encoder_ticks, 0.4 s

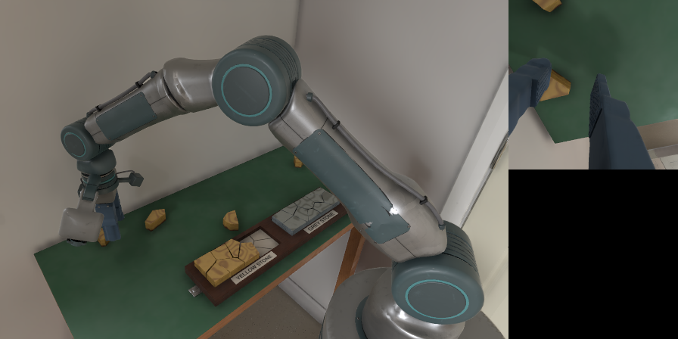R joints -13 44 78 2 59 -33, 658 150 65, -4 3 -100, -70 71 5, 50. Torso joints 74. Base. Camera 98 477 643, 42 -72 -55, -84 -53 5
1904,2553,2934,2076,2722,1672,50,74,0,0,2048

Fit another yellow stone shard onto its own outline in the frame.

1891,2642,2788,2047,2755,1824,50,74,0,0,2048
